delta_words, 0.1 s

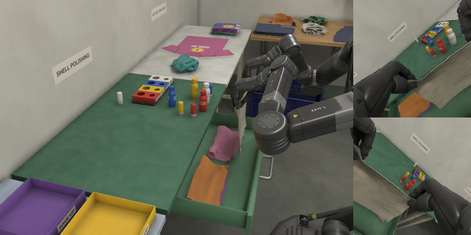R 306 600 1333, -20 98 5, -96 -21 20, 0, tips 15 42 125, 22 52 126, 4 51 126, -13 47 122, -27 49 110. L 234 600 1146, -19 98 8, 90 20 -39, 0, tips 16 -42 125, 22 -54 126, 4 -52 127, -13 -47 122, -28 -49 110. Base. Camera 1553, -1 50 87, 100 1 0

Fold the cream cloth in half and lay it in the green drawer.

R left 2 down 16 tipaway 0t502516494i498489496m500495498r500500500l500500500 L left 6 down 15 open 1t501485495i499511496m500506497r500500500l500499500 B500500500
